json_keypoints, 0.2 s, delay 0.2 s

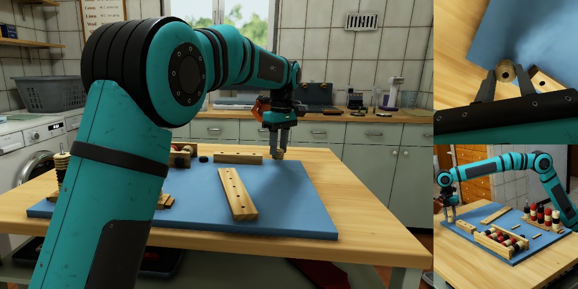R 788 -362 940, 0 0 -100, -67 74 0, 36. Camera -37 -218 1180, 96 6 -26, 6 -100 0
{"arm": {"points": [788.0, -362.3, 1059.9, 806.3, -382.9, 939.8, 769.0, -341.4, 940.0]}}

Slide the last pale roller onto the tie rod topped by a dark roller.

{"arm": {"points": [727.7, -299.1, 1114.1, 742.9, -316.2, 994.0, 712.1, -282.0, 994.1]}}
